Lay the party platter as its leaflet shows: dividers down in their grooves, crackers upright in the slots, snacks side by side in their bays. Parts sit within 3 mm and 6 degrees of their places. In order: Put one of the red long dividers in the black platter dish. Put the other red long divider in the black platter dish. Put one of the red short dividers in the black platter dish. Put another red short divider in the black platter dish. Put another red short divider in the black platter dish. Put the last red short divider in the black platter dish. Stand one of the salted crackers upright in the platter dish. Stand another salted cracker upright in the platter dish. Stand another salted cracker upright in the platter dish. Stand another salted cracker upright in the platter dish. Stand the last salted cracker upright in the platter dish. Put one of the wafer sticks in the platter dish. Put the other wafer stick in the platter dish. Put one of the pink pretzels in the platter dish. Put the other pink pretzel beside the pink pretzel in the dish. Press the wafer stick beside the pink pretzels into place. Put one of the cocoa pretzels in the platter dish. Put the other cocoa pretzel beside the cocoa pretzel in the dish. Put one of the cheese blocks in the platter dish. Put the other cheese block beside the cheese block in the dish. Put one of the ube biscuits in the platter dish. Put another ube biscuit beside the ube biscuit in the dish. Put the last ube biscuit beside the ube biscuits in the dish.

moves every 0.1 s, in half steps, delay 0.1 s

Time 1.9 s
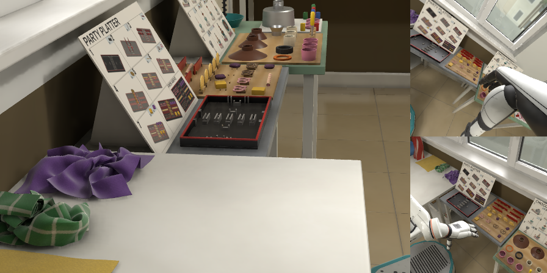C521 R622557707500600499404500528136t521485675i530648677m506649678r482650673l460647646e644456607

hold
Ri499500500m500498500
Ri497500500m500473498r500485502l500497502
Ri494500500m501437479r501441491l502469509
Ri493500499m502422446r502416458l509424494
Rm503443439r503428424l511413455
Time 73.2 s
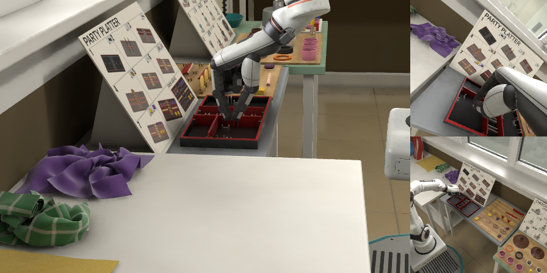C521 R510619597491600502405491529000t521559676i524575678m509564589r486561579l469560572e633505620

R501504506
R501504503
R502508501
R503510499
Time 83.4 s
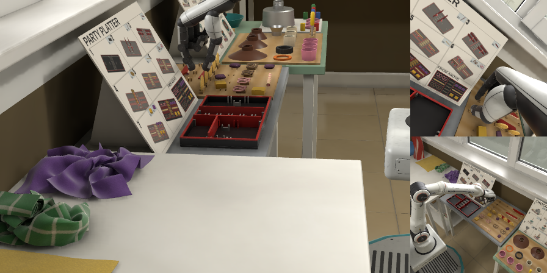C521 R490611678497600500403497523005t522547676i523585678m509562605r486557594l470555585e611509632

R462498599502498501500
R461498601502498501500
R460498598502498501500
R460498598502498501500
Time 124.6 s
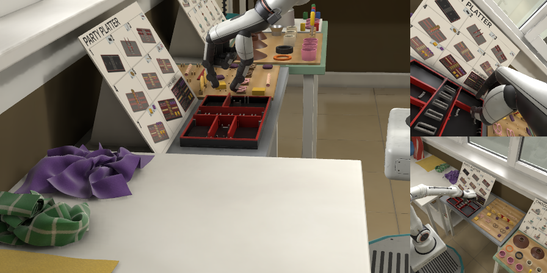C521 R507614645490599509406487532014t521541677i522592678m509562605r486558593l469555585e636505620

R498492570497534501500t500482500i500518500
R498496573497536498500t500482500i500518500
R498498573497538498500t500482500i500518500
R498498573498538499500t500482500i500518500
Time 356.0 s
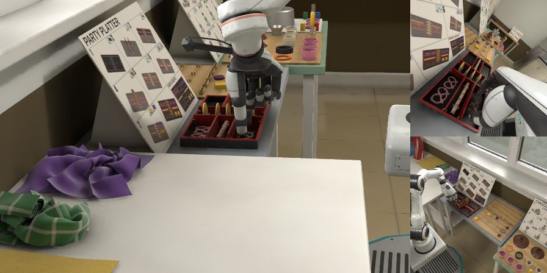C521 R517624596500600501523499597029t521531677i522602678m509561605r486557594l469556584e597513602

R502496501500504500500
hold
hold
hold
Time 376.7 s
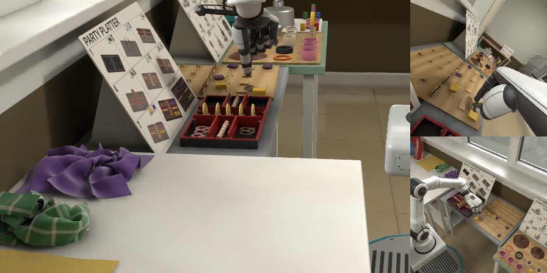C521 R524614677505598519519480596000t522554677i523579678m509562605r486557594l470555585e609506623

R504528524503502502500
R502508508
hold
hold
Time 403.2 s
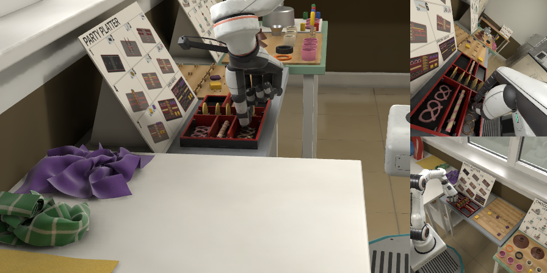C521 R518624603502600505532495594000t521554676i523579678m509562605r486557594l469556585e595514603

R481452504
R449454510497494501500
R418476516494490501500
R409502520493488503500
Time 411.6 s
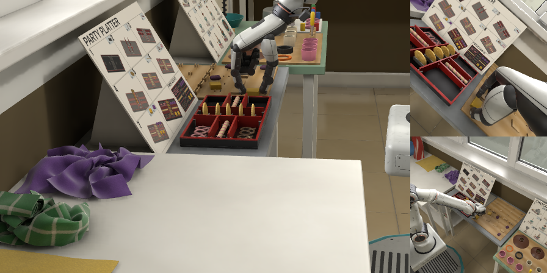C521 R526627670499600499400499500016t521540677i521594679m509561605r486557594l470556584e627503626

Rt500505499r500500496
Rt501505499m500500495r500500496l501501496
Rt501506499i500495499m500500495r500500496l501501496
R500492500r500501496
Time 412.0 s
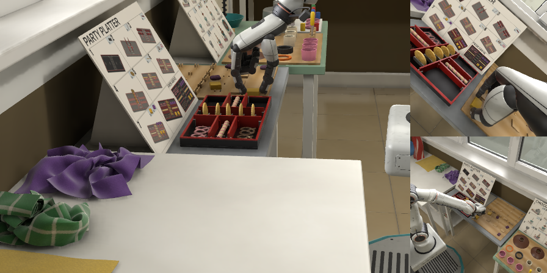C521 R526627670500600499400500500015t521540676i522593678m509562600r486557589l470556580e627503626

R501484498m500501496r500501497l500501497
R501474491500506500500
R503468485500512500500r499502498
R504472479500522500500
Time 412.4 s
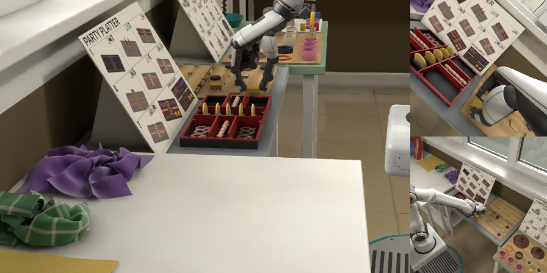C521 R526624670500600499400500502016t521541676i521593678m509563595r486557585l470558577e630503625

R508484477499530497500
R510494478499530497500
R507496481500528500500
R506498483500526500500
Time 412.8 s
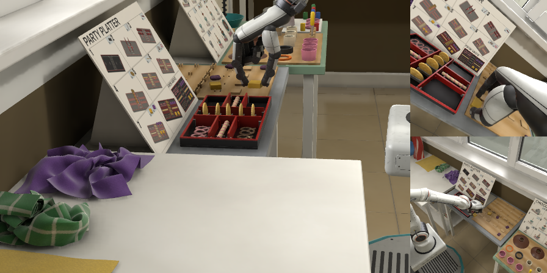C521 R528620665501600499402501521016t521541676i521593678m509563595r486559584l469558576e637502619

R506498483498524499500
R505498484498524499500
R504498486500524500500
R504500486500524500500
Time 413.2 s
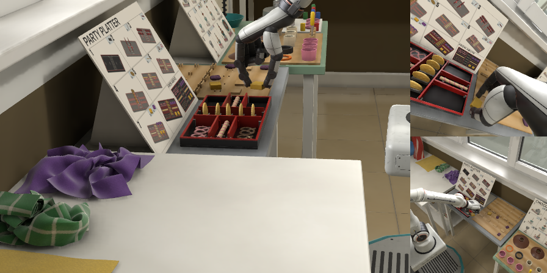C521 R529620662501600498408501540016t521541676i521593678m509563595r486559584l469558576e642503617

R505500484498524499500
R504500483498526499500
R502500482498530499500
R503500481499534497500
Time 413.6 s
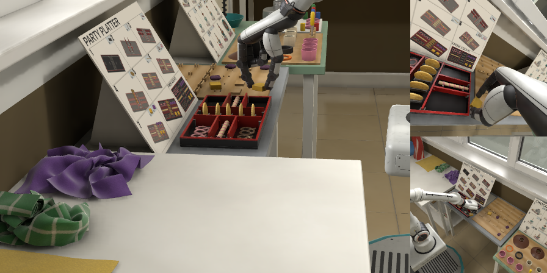C521 R530620658500600498417502556016t521541676i521593678m509563595r486559584l469558576e645503617

R501498479499538497500
R497498479498538499500
R494500480498538499500
R496502481499538497500
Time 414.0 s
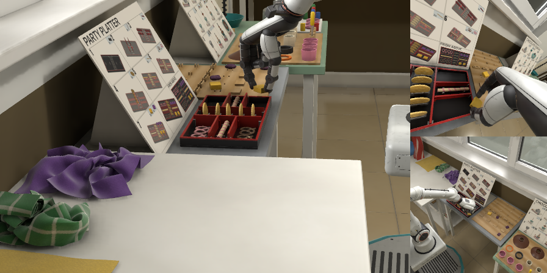C521 R530619654500600497436502577016t521541676i521593678m509563595r486559584l469558576e643503619

R494500480498538496500
R491500477497536498500
R488500478497536498500
R488502478498538496500
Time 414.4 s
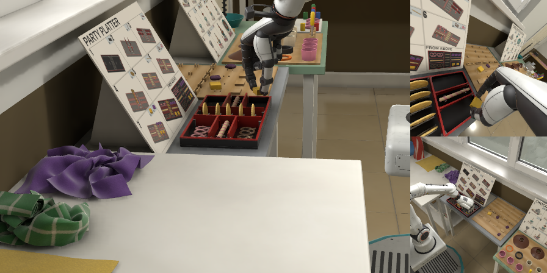C521 R528619650499600497461503592016t521541676i521593678m509563595r486559584l469558576e636502621

R487504475498538496500
R486508470498536499500
R488514466498530499500
R493520467497522498500
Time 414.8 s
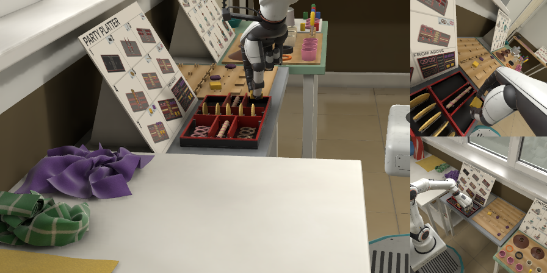C521 R525620644499600496488503599016t521541676i521593678m509563595r486559584l469558576e624503620

R496516476497512498500
hold
hold
hold
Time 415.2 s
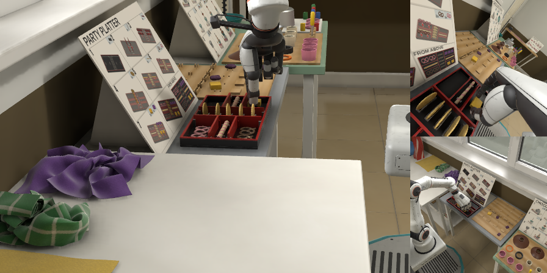C521 R524623639499600496499504600016t521541676i521593678m509563595r486559584l469558576e618504619

R502500501
hold
hold
hold
R502504501494502501500
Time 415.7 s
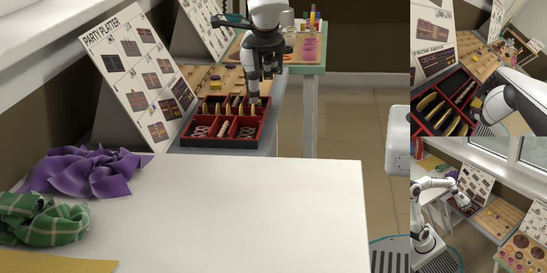C521 R524623639499600495499505600016t521541676i521593678m509563595r486559584l469558576e618504619

R502510501492502502500
R503514502492502502500
R503514499t502505499
R502510501
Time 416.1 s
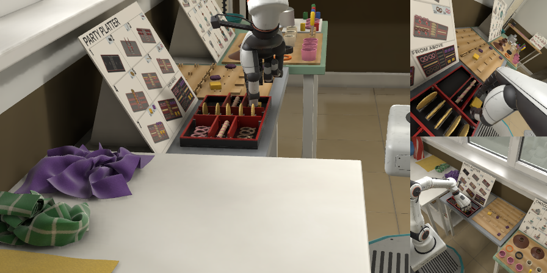C521 R524625639499600490500510600016t521541676i521593678m509563595r486559584l469558576e618504619

hold
hold
Rt500504499i500497499
Rt500501500i500499500
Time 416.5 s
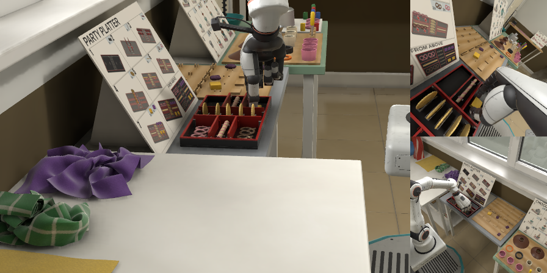C521 R524627639498599490500510600016t522541677i521593678m509563594r486559584l469558576e617504619

Rt500499500i500501500
Rt500499500
Rt500499500i500502500
Rt500499500
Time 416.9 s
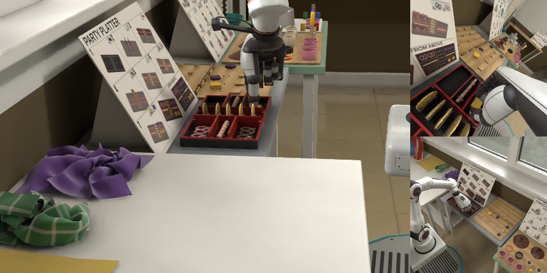C521 R524627639498599490500510600018t522539677i522593678m509563594r486559584l469558576e617504619

R502498501i500502500
R502490501
R502482501m500500501r500500501
R500482500m500500503r500498504l500499502
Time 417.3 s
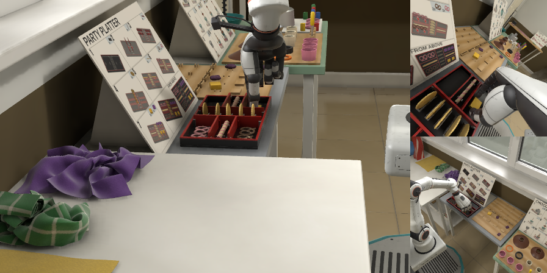C521 R524625639498599490501510600020t522538677i522595678m509563594r486559584l469558576e618504619

R500486500r500499507
Rm500500503l500499502
Rm499500503r500501504l501500502
Rt499500500m499500503r500500503l501500502
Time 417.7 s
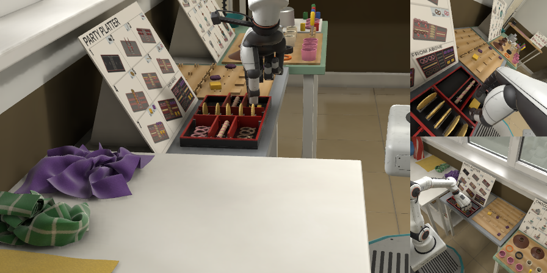C521 R524623639498599490500510599020t522538677i522596678m509562598r486558591l469557579e619504619

Rm500500503l501500502
R502498504m500500503r500499502l500500502
R506490513508504498500m500500503l500500502
R509482523518506497500m500500503l500500502
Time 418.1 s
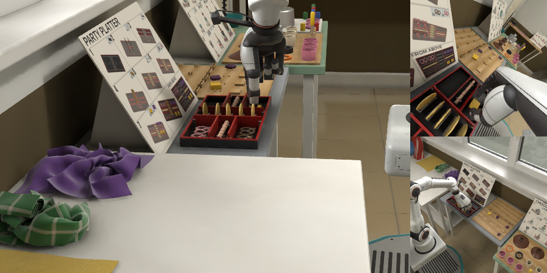C521 R525623639499600491501509600020t521538677i522596678m509562601r486557593l469557581e619504619

R508482522525508497500m500500503l500500502
R506488516529512495500m500500503
R505492515532512495500l501499501
R505492515534512496500l501499501
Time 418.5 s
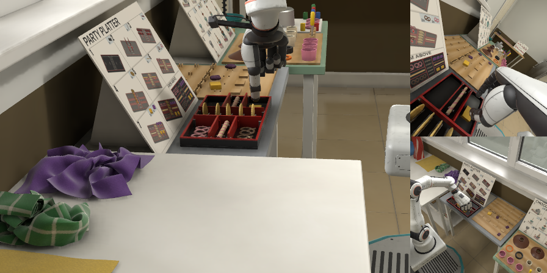C521 R526619645501600510508490599020t521538677i522596678m509562605r486557594l469556583e616504618

R505492515533512497500l501499501
R506494516529512495500
R508500524522508495500
R508506529516506498500
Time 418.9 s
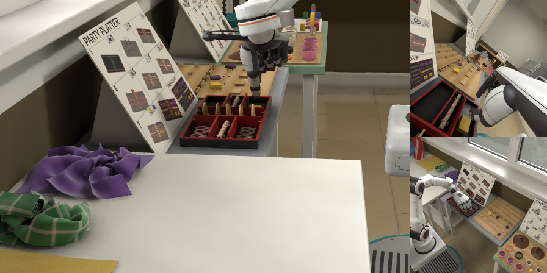C521 R527617649506595531516468593020t521538677i522596678m509562605r486557594l470555584e607507615

R509506520
R503502507
hold
hold
R502518501
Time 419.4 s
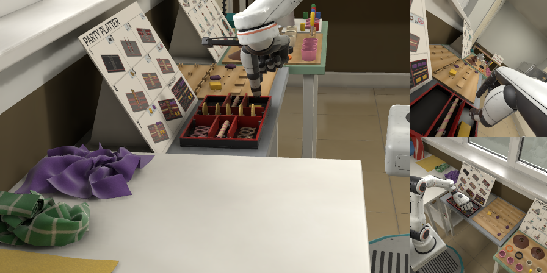C521 R528618653507593536517464592020t521538677i522596678m509562605r486557594l470555584e604508614

R502534501
R502530497
R499514490
R500504486
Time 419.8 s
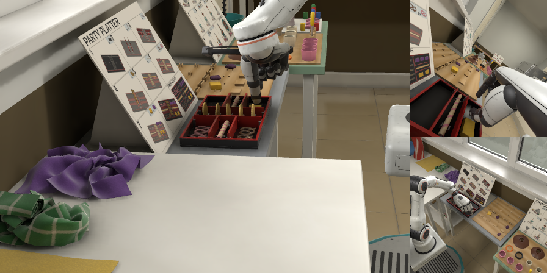C521 R528624652507593536517463591020t521538677i522596678m509562605r486557594l470555584e601510614

R498500484
R499500490
hold
hold
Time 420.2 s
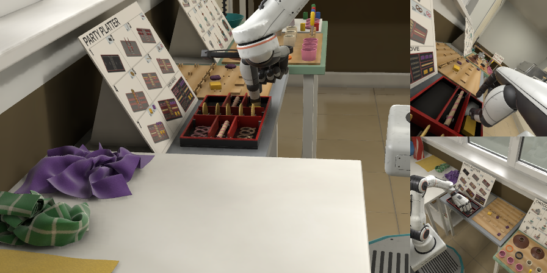C521 R528625649507593536517463591019t521538677i522596678m509562605r486557594l470555584e599510612

hold
hold
R501476503t500496500i500502500
R499454509t500495500
R485448531494494501500t500497500
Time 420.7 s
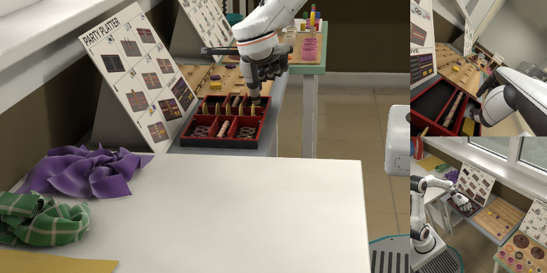C521 R527621650507593536517464592021t521536677i522597678m509562605r486557594l470555584e601510613

R470460557488490500500
R457476582481486500500t500501500
R447490594476482501500
R443496599473478502500
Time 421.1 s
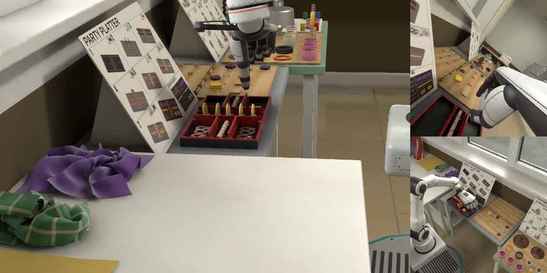C521 R520615663505597525509474596024t521535677i522598678m509562605r486557594l470555584e607507618

R442496601475478503500
R444500597476480504500
R448506592480482506500
R459518571487488506500
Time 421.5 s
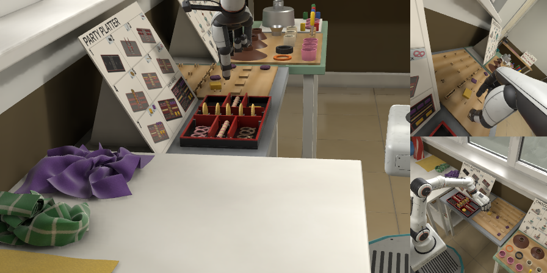C521 R507616683503600505494495600023t521535677i522598678m509562605r486557594l470555584e605508626

R472524546495494504500
R485518524
R497506508501500503500
hold
